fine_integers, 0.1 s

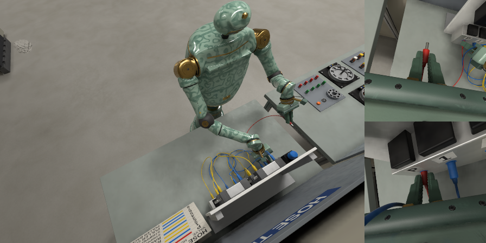R 596 24 63, 59 35 -72, 1 -90 -43, 12. L 475 204 236, 61 0 -79, 0 -100 0, 12. Base. Camera 656 -534 1132, -47 18 -86, 46 89 -6
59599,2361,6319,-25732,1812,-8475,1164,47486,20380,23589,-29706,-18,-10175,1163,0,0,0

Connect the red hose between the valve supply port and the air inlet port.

60514,2299,6276,-25642,1867,-8795,0,47712,20393,23479,-29726,-18,-10134,49,2,1,2
